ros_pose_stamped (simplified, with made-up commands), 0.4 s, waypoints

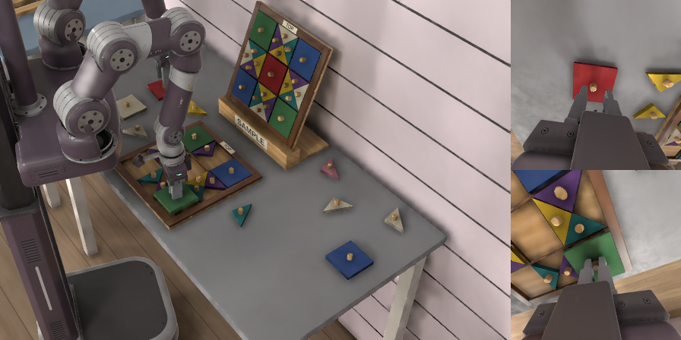R 261 -148 56, 0 0 -100, 8 -100 0, 13. L 355 375 56, 0 -2 -100, 18 -98 2, 32. Base. Camera 29 -1441 1389, 24 68 -69, 95 -33 1
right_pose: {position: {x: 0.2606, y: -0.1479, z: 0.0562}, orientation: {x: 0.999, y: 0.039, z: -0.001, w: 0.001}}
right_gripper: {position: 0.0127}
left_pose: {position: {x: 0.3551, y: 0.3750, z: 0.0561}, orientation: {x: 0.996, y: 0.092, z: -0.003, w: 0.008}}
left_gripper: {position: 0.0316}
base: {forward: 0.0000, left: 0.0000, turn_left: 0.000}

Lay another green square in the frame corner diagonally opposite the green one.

right_pose: {position: {x: 0.2601, y: -0.1485, z: 0.0537}, orientation: {x: 0.999, y: 0.039, z: 0.000, w: 0.000}}
right_gripper: {position: 0.0000}
left_pose: {position: {x: 0.3545, y: 0.3749, z: 0.0537}, orientation: {x: 0.996, y: 0.091, z: -0.002, w: 0.003}}
